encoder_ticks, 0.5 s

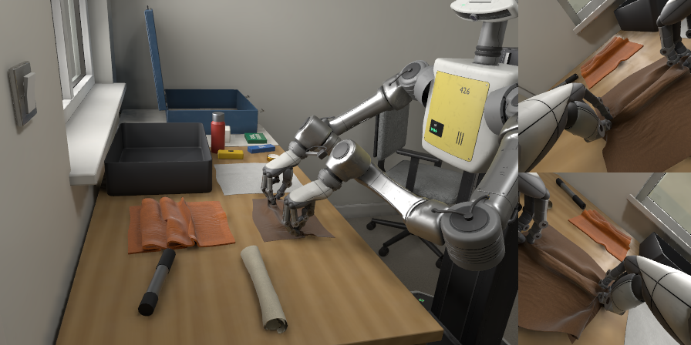R joints 39 36 -54 121 19 -92 69, 594 -108 17, 0 0 -100, 100 3 0, 0, tips 19 52 131, 28 63 136, 6 55 133, -11 47 60. L joints 48 40 -66 121 21 -89 81, 594 84 16, 2 0 -100, -100 4 -2, 0, tips 19 -51 131, 26 -63 135, 2 -55 131, -11 -47 60. Torso joints 641. Base. Camera 953 1004 551, -24 -90 -36, -97 24 5
2495,2463,1429,3422,2270,1000,2836,0,19,52,131,28,63,136,6,55,133,-11,47,60,2595,2501,1294,3422,2292,1040,2965,0,19,-51,131,26,-63,135,2,-55,131,-11,-47,60,641,0,0,2048

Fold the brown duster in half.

2520,2463,1451,3453,2305,948,2835,0,23,82,113,21,39,126,6,40,124,-11,47,60,2625,2503,1328,3448,2360,990,2959,0,23,-81,113,21,-42,126,5,-44,125,-11,-47,60,642,0,0,2048
